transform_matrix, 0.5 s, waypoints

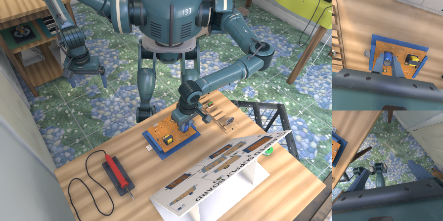R 396 -312 196, 0 0 -100, 0 -100 0, 110. L 500 57 68, 0 0 -100, 59 -81 0, 22. Base. Camera 1014 -30 852, -60 1 -80, 0 100 1
right matrix: 1.000 -0.001 0.001 0.396 -0.001 -1.000 -0.001 -0.312 0.001 0.001 -1.000 0.196; gripper: 0.110
left matrix: 0.810 0.586 -0.003 0.500 0.586 -0.810 -0.003 0.057 -0.004 0.001 -1.000 0.068; gripper: 0.022
base: 0.000 0.000 0.000

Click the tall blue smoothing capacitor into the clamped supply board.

right matrix: 1.000 -0.001 0.001 0.396 -0.001 -1.000 0.000 -0.312 0.001 0.000 -1.000 0.196
left matrix: 0.811 0.585 -0.001 0.498 0.585 -0.811 -0.004 0.055 -0.003 0.002 -1.000 0.064; gripper: 0.010
